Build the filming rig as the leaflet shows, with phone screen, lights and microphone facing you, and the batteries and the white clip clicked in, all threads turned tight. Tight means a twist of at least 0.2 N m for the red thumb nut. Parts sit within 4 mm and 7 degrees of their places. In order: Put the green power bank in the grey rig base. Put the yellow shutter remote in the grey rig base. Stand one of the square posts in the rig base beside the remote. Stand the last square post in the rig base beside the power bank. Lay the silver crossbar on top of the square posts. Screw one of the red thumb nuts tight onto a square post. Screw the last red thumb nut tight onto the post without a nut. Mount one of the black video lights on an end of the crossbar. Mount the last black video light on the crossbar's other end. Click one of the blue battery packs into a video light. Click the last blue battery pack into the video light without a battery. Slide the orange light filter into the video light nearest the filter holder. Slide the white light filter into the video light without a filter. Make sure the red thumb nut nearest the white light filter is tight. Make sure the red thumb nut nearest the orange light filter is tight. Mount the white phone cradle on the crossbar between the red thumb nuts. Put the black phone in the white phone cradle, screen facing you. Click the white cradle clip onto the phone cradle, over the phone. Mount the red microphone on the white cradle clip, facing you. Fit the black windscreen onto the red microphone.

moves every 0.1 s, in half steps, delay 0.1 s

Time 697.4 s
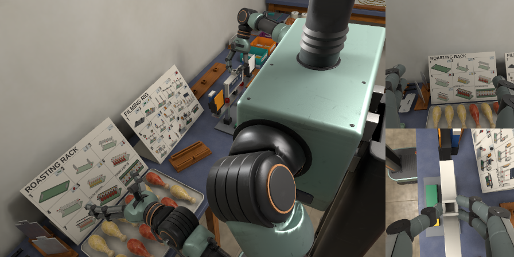C544 R533676527472590467419496558015t500484643i512517646m488517646e588621477 L433650354420518557559511580126t500575645i512426647m488426647e542650273

R501522498
R501524498t500534478i500470484m500470485
R500526497
hold
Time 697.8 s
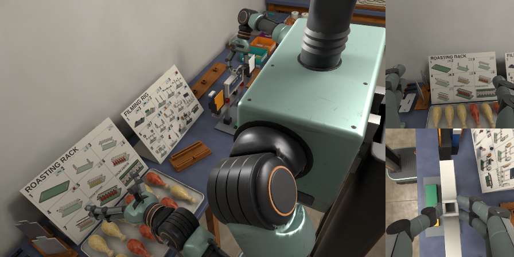C544 R533676527471590468419495558015t500485643i512517646m488517646e587621477 L433650354420518557559511580126t500575645i512426647m488426647e542650273

R501528498
hold
hold
R499504504500500500500
R500508503498500499500
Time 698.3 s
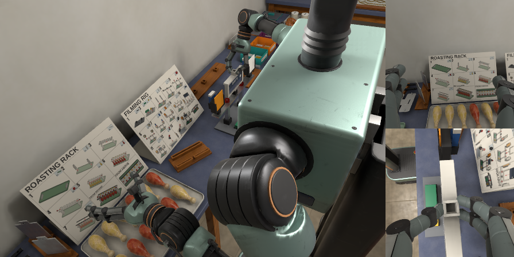C544 R533676527471590468419495558015t500486642i512518646m488518646e587621477 L433651354420518557559511580126t500575645i512426647m488426647e542650273

R502516497498500496500
R503512492
R503506492
R502502497
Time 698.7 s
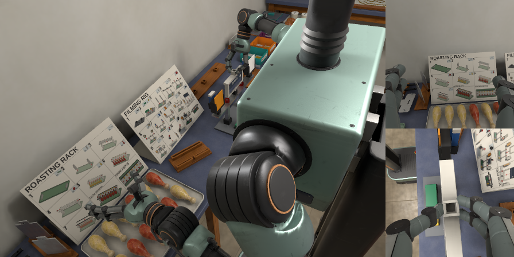C544 R533676527472590468419496558015t500485642i512518646m488518646e587621477 L433650354420518557559511580126t500575645i512426647m488426647e542650273

R503500500
R503500500
hold
R503500495500500497500
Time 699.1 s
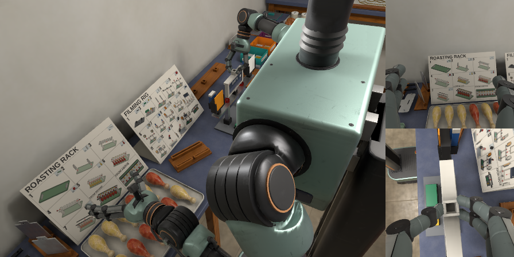C544 R533676528472590467419496558015t500485642i512518646m488518646e588621477 L433651355420518556559511580126t500575645i512426647m488426647e542650273

hold
hold
R501500498t500526486i500476490m500476490
R501498498t500509496i500491497m500491497
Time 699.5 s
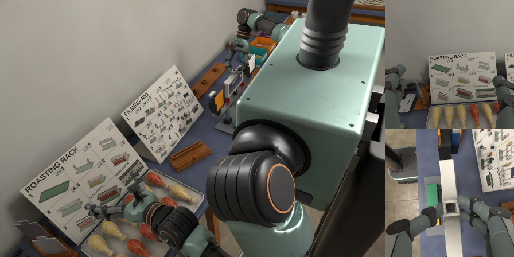C544 R533676528473591467419497558015t500485643i512518646m488518646e587621477 L433650355420518557559511580126t500575645i512426647m488426647e542650273

Rt500499500i500501500m500501500
Rt500498500i500502500m500502500
Rt500498500i500503500m500503500
R501496496
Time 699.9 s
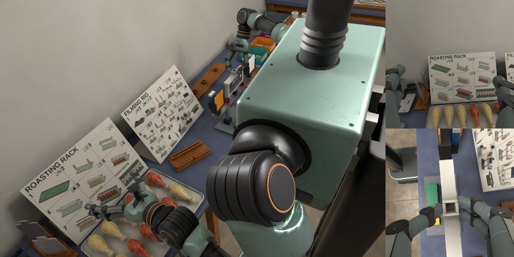C544 R533676528473591467419497558021t500482643i512520646m488520646e587621477 L433650355420518557559511580126t500575645i512426647m488426647e542650273

R501482496
R503470500500502500500i500501500
R511468508500514503500
R518476515500524503500t500495501i500504500m500504500
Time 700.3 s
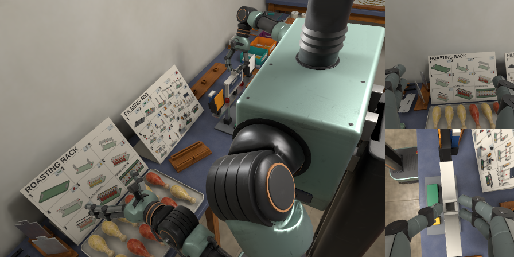C544 R534672528473590467420497560023t500481643i512521646m488522646e590619478 L433651355420518556559511580126t500575645i512426647m488426647e542650273

R523488516500530503500t500493501i500504500
R518498515500528503500t500493502i500504500m500504500
R513502509500518503500
R503500502
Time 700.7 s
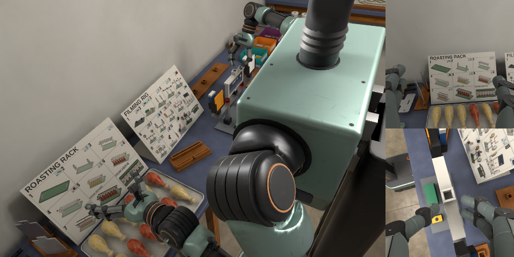C544 R538671533465590474433496574034t500475645i512526646m488526646e596616478 L433650355420518557559511580126t500575645i512426647m488426647e542650273

Rt500498500
Rt500499500
hold
hold
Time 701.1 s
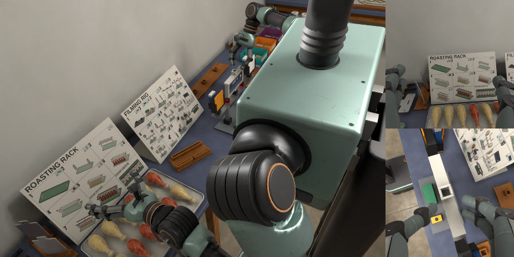C544 R537671533464590474434495575036t500473645i512526646m488526646e596616478 L433651355420518556559511580126t500575645i512426647m488426647e542650273

R505498496
R505498496
hold
hold
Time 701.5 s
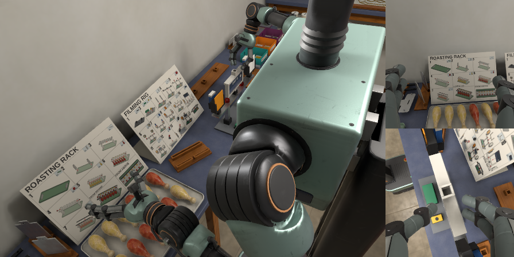C544 R538671533464590474434495575036t500473645i512526646m488526646e597615478 L433650355420518556559511580126t500575645i512426647m488426647e542650273

hold
B501495500
B502486500
B504475500
B506465500
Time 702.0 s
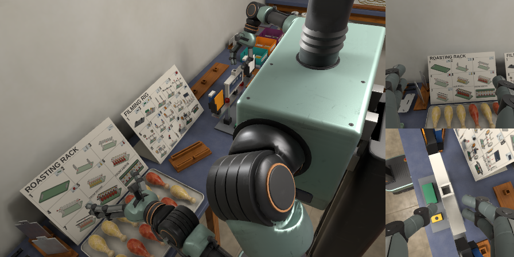C544 R539670535465590475434495575036t500473645i512526646m488526646e599615483 L434651357420518557559511580126t500575645i512426647m488426647e544650278

B508456500
B509448499
B509443499
B510437500
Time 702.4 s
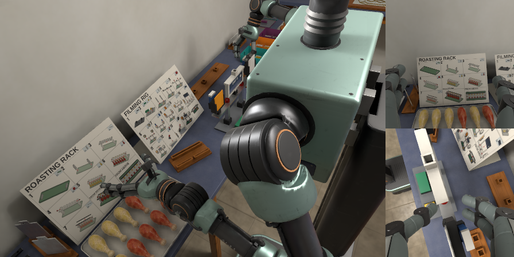C544 R547671555464590474434495575036t500473645i512526646m488526646e607615503 L441651377420518557559511580126t500575645i512426647m488426647e552650298

B511434500
B511434500
B512432499
B511433499
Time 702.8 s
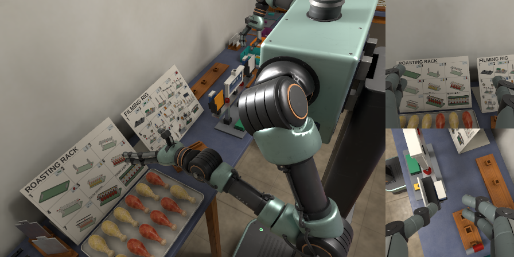C544 R557671581464590474434495575036t500473645i512526646m488526646e618615530 L452651404420518557559511580126t500575645i512426647m488426647e563650326

B510437500
B510440500
B509448500
B508453499
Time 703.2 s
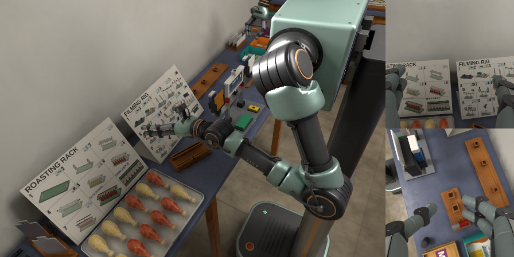C544 R568672608464590474434495575036t500473645i512526646m488526646e628615554 L462650430420518557559511580126t500575645i512426647m488426647e572650350

B506462500
B505472500
B503482500
B501492500
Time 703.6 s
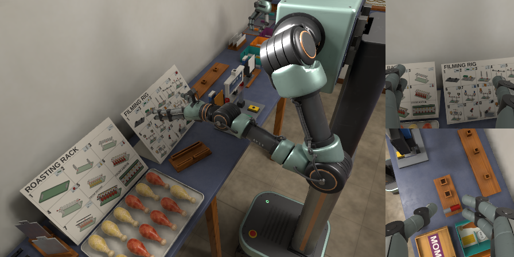C544 R573671622464590474434495575036t500473645i512526646m488526646e633615567 L468650445420518557559511580126t500575645i512426647m488426647e577650362

hold
hold
R502496494
hold
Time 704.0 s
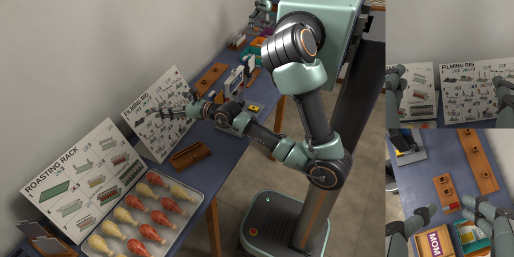C544 R573671622464590475434495575036t500473645i512526646m488526646e633615567 L468651444420518557559511580126t500575645i512426647m488426647e577650362

hold
hold
hold
hold
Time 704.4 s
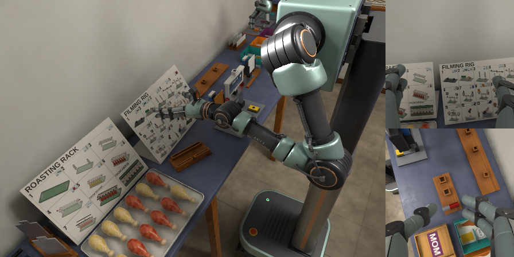C544 R574671623464590474434495575036t500473645i512526646m488526646e633615567 L468650445420518557559511580126t500575645i512426647m488426647e577650363

hold
R500512497500516500500
R500534500500532500500
R502554501500544500500
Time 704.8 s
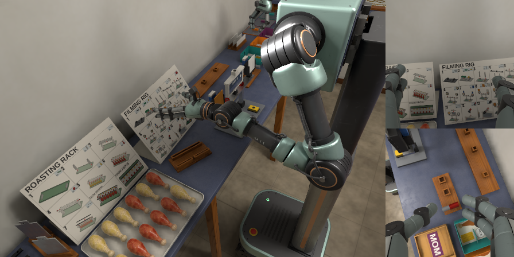C544 R573673622462590477440495580036t500473645i512526646m488526646e635616566 L468651445420518557559511580126t500575645i512426647m488426647e577650363

R499566502500552503500
R496576502499558504500
R496580502499558504500
R496584502498558503500
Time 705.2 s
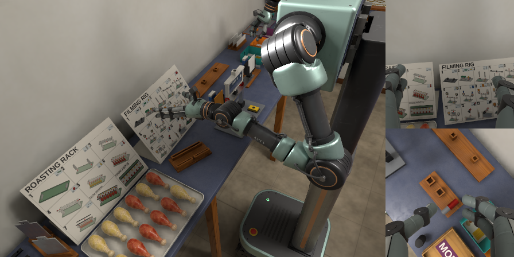C544 R573689624455589493476495597036t500473645i512526646m488526646e641620562 L468650445420518557559511580126t500575645i512426647m488426647e577650363

R496588502498558503500
R495590504498558503500
R496588502499558502500
R496580502499554502500
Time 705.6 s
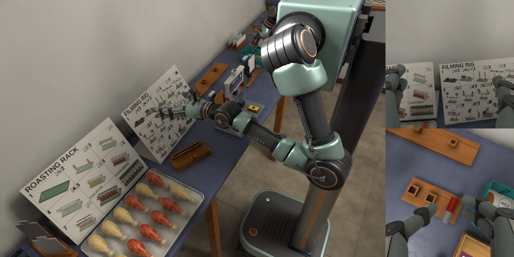C544 R572709626454588511519498598036t500473645i512526646m488526646e638631555 L468651445420518557559511580126t500575645i512426647m488426647e577650363

R496570499499548504500
R496550499499538504500
R500534497500528503500
R501516498500514503500
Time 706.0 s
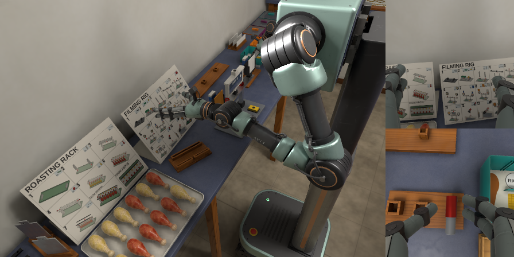C544 R571722626457587524549500587036t500473645i512526646m488526646e633638550 L468651445420518557559511580126t500575645i512426647m488426647e577650363

hold
hold
hold
hold
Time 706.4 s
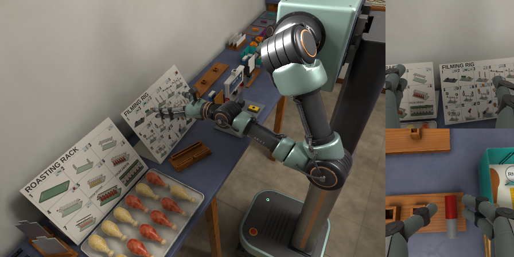C544 R571724626457587526553500585036t500473645i512526646m488526646e633639549 L468651445420518557559511580126t500575645i512426647m488426647e577650363

hold
R498496499
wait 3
R501510498501502498500
R502522501
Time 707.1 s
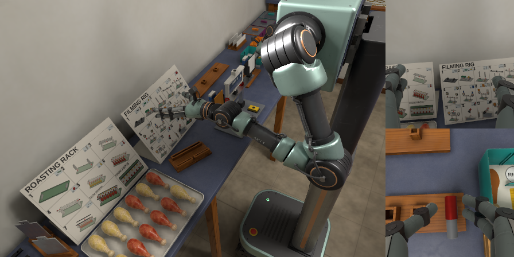C544 R571724627457587526553500585036t500473645i512526646m488526646e632639549 L468651445420518557559511580126t500575645i512426647m488426647e577650363

R500530500
R500532497t500503500i500497500m500496500
R501526498502500501500t500511500i500489500m500489500
R501516498t500505499i500497499m500496499
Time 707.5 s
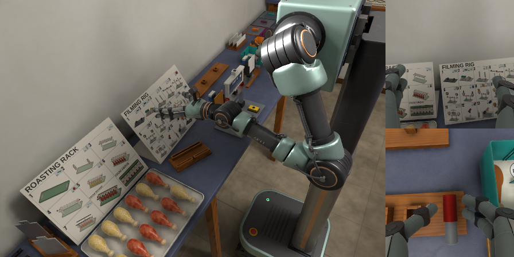C544 R571731627458587527553500585033t500475645i512525646m488524646e626642549 L468651445420518557559511580126t500575645i512426647m488426647e577650363

R501506498t500501500i500499500m500498500
Rt500504500i500496500m500496500
Rt500503501i500497501m500496501
Rt500504500i500496500m500496500
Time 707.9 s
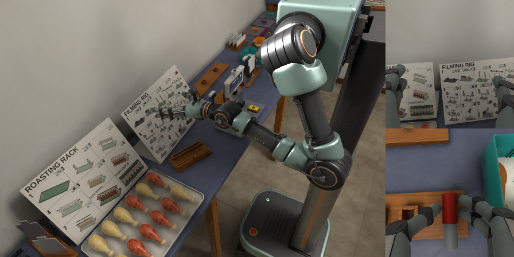C544 R571733627458586527553500585021t500480645i512519646m488519647e624642549 L468651445420518557559511580126t500575645i512426647m488426647e577650363

Rt500503499
R502498497t500512495i500491497m500491496
Rt500520491i500485494m500484494
Rt500522489i500483493m500483492
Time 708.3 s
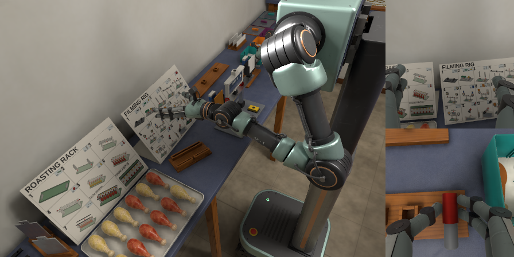C544 R571733627458586527553500585018t500482645i512518646m488517646e625642549 L468651445420518557559511580126t500575645i512426647m488426647e577650363

Rt500522490i500483493m500482493
hold
hold
R498494499501500498500
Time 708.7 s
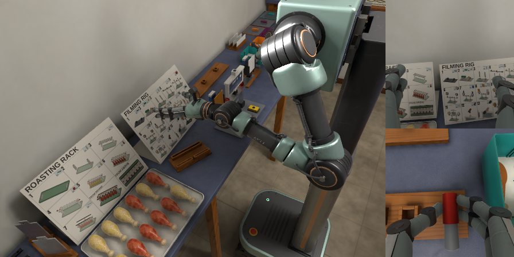C544 R571733627458586527553500585017t500483644i512517646m488517646e625642549 L468651445420518557559511580126t500575645i512426647m488426647e577650363

R498488499501500496500
R498476496501500496500
R500462497
R501458498501498498500
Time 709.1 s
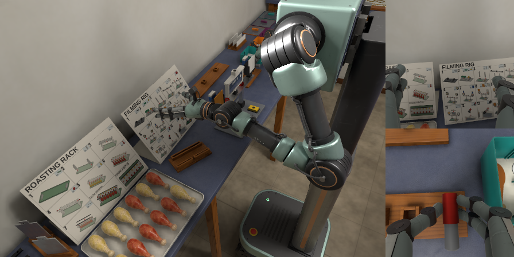C544 R570730627460587527553498585017t500483644i512517646m488517646e628641549 L468651445420518557559511580126t500575645i512426647m488426647e577650363

R501460498
R501476496500500500500
hold
R500496497
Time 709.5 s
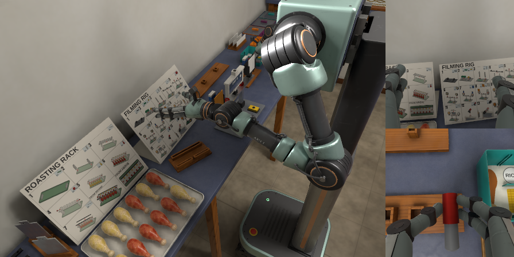C544 R570724627460588527553497585017t500483644i512517646m488517646e632639549 L468650445420518557559511580126t500575645i512426647m488426647e577650363

hold
R500496497
R494488488
R486478475
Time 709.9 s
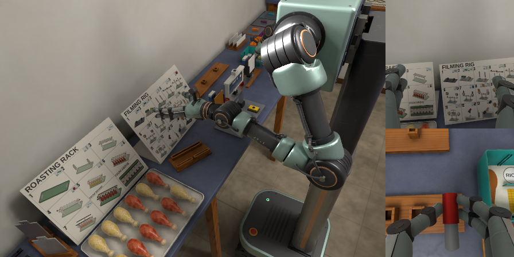C544 R570723627460588527553497585017t500483644i512517646m488517646e633639549 L468651445420518557559511580126t500575645i512426647m488426647e577650363

R476466461
R467456450501502498500
R457444440
R451436434
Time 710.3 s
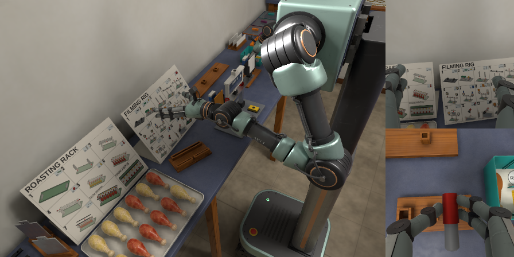C544 R564716618461588528553496584017t500483644i512517646m488517646e640638547 L468650445420518557559511580126t500575645i512426647m488426647e577650363

R449434434498500499500
R447432436
R447432436500500497500
R448432439
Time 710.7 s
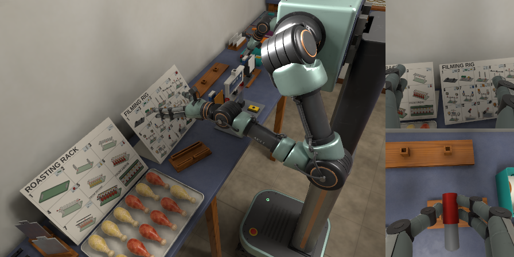C544 R553702605462588528554496584017t500483644i512517646m488517646e642637546 L468651445420518557559511580126t500575645i512426647m488426647e577650363

R448430439500502500500
R448428439
R452428439498500499500
R452428439
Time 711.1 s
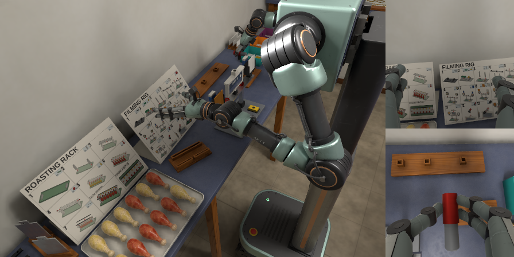C544 R542688592463588529554496584017t500483644i512517646m488517646e636642544 L468651445420518557559511580126t500575645i512426647m488426647e577650363

R456430434500500500500
R459430430
R467436425
R473444424
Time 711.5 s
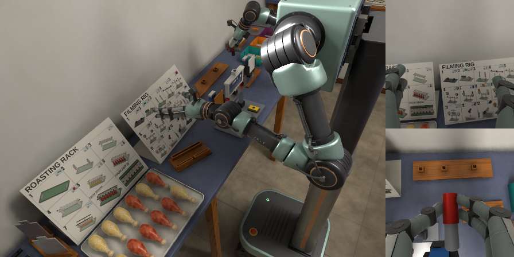C544 R533673578463588529555495584017t500483644i512517646m488517646e623650537 L468651445420518557559511580126t500575645i512426647m488426647e577650363

R482456428500500503500
R490468441
R498482464
hold
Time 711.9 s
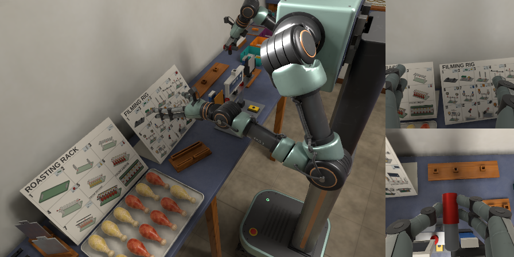C544 R529665564462588529555496584017t500483644i512517646m488517646e614657525 L468651444420518557559511580126t500575645i512426647m488426647e577650363

hold
R502500501
B499501500
B494508500
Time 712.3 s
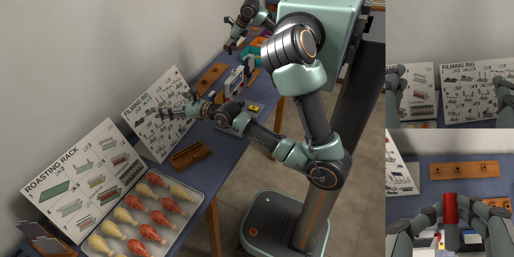C544 R529665564462588529555496584017t500483644i512517646m488517646e614657525 L468651445420518557559511580126t500575645i512426647m488426647e577650363

B485520500
B477532500
B472538500
B471538500
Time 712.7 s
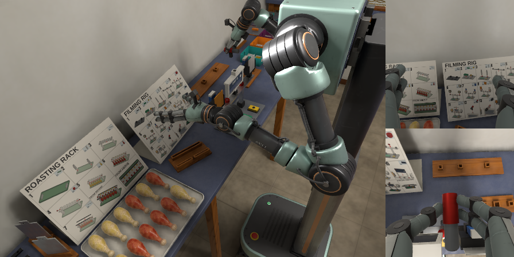C544 R530665554462588528555496584017t500483644i512517646m488517646e615657510 L469651435420518557559511580126t500575645i512426647m488426647e579649348

B477530500
B487518500
hold
hold
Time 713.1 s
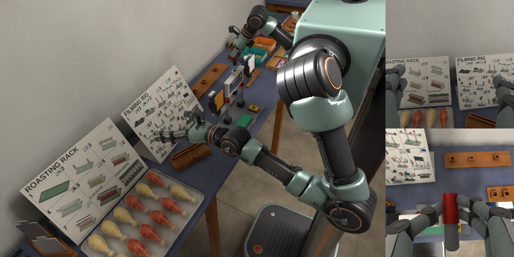C544 R532663535462588530555495584017t500483644i512517646m488517646e617657500 L471650415420517557559511580126t500575645i512426647m488426647e580650337

hold
hold
hold
hold
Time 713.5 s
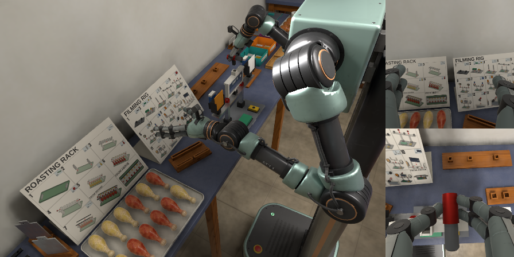C544 R531665541462588528555496584017t500483644i512517646m488517646e616657501 L470651422420519557559512580126t500575645i512426647m488426647e580650338

hold
hold
hold
hold
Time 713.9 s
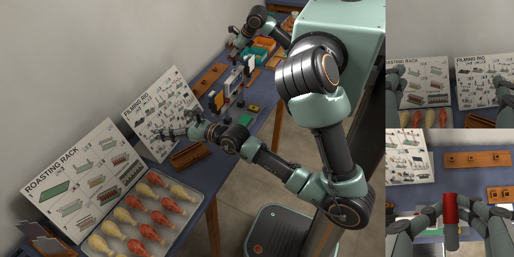C544 R532664538462588529555496584017t500483644i512517646m488517646e616657500 L471651419420518557559511580126t500575645i512426647m488426647e580650338

R500492483
R501484461
R501482454500500503500
R501486457
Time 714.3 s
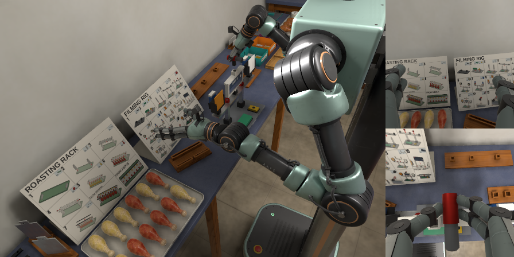C544 R531663535462588529555496584017t500483644i512517646m488517646e613659493 L470651420420518557559511580126t500575645i512426647m488426647e580650338

R500496468
R501506481
R501508491
R502502497500502500500
